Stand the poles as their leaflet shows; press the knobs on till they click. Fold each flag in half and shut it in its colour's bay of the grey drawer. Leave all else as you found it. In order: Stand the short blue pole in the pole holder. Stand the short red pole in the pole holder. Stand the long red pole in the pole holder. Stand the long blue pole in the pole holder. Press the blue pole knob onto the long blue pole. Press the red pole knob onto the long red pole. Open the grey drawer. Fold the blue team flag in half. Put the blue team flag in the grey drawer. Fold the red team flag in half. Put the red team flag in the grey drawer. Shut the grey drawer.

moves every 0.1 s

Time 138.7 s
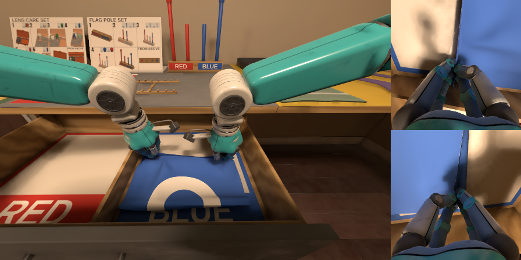C536 R522574317512598518567479571000t500498623i506500627m500509624r495500627e581492294 L468572321508598520572508431000t500500623i507500627m500492624r494500628e399497287 E500536

Rt500484500i512500497m500509498r488500496 L501499500t500516500i510500496m500491498r493500494
Rt500482501i517500497m500512499r483500497 Lt500519501i514500496m500487499r483500496
R500499499t500481503i515500496m500513501r482500497 Lt500521501i515500496m500486501r483500494
Rt500490501i510500498m500508501r488500499 Lt500513501i511500498r487500498
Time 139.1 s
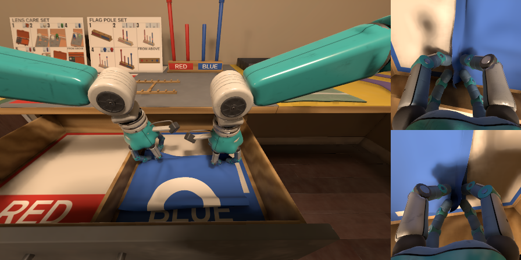C536 R522574318511597519567478571026t500479623i519500623m500519622r481500622e581492294 L468572321508597521572508431025t500520623i519500622m500481622r481500622e399497287 E500536

Rt500498500i503500499m500503501r496500500 Lt500503500i504500500m500497501r496500500
Lm500501500r499500501
Rt500508497i490500497m500490496r510500497 Lt500489496i487500495m500515494r513500496
Rt500502500i499500501m500499500r501500500 Lt500481490i474500486m500527484r526500486
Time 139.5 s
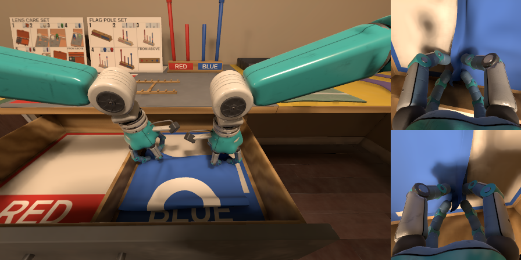C536 R522574317511597519567478571022t500482622i518500621m500517622r482500622e581493294 L468572321509597521572508431018t500517621i516500620m500486621r484500620e398497287 E500536

Rt500505498i494500498m500492497r507500497 Lt500478487i470500481m500530480r530500481
Rt500509496i488500494m500486494r513500494 Lt500487494i482500490m500517490r517500490
Rt500498502i503500502m500503502r497500502 Lt500495498i492500497m500508496r509500496
Rt500495502m500507503 Lt500499501i497500500m500503500r504500500
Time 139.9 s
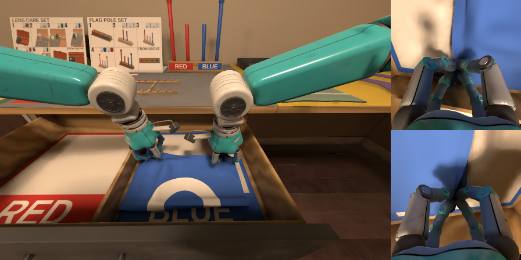C536 R522574317511597519566478571008t500487620i511500619m500509619r490500619e581493294 L468572321509597521572508431003t500510618i508500617m500493617r491500617e398497287 E500536

Rt500493503i509500504m500511504 Lt500500501i499500501m500501501r501500501
Rt500497501 Lt500501502i502500502m500499502r499500502
Lt500502502i503500503m500498502r498500502
Rm500501500 Li504500503m500498502r497500502
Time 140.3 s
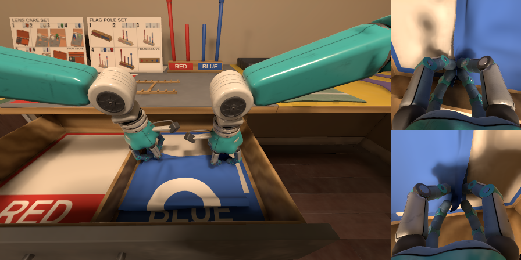C536 R522574317511597519566478571026t500480623i520500623m500520623r481500623e581493294 L468572321509597521572508431007t500511621i510500620m500491620r489500620e399497287 E500536

Lt500507503i509500504m500491504r493500503
Lt500508502i509500503m500490503r491500503
Li508500502m500491502
hold
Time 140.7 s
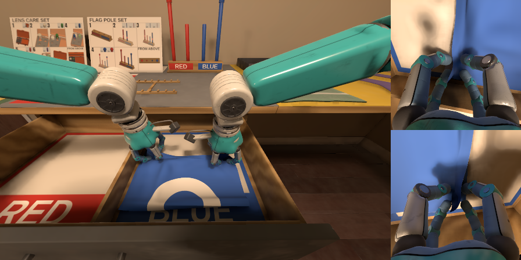C536 R522574317511597519566478571026t500480623i520500623m500520623r480500623e581493294 L468572321509597521572508431023t500519623i518500623m500482623r482500623e399497287 E500536

Lr498500500
hold
R500498500 L500498500
R499495506 L500495506
R499491512 L499491512
